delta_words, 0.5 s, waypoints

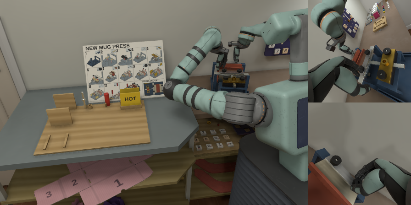R 445 554 1281, 0 100 0, 12 0 99, 16, tips 12 24 104, 17 52 105, 3 54 105. L 313 514 1104, -1 100 0, -65 0 -76, 33, tips 13 -17 104, 18 -63 106, 3 -62 105. Base. Camera 688, -2 54 84, 100 3 0

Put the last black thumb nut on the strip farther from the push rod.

R left 1 down 1 away 2 cw 26 close 14t500513496i500495499m501494498 L right 0 open 1t500500500i500500500m500499501 B500499500
